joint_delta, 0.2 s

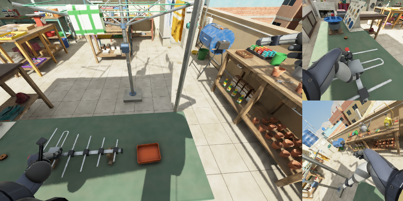R joints 127 63 -78 140 -116 97 -19, 458 -212 634, 81 49 -32, 48 -87 -11, 96, tips 15 -12 123, 21 106 124, 4 106 125, -13 107 122, -28 104 102. L joints -49 32 25 123 -11 -65 133, 281 559 110, 60 16 -78, 25 -97 0, 29, tips 18 -16 124, 18 -74 125, 7 -45 63, -10 -43 56, -22 -42 51. Torso joints 824. Base. Camera 129 14 721, 71 14 -69, 20 -98 0

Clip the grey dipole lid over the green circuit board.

R501499501498501500499500 L497508501504508493504500t500502500i500498500m500500500r499500500l500500500 T499
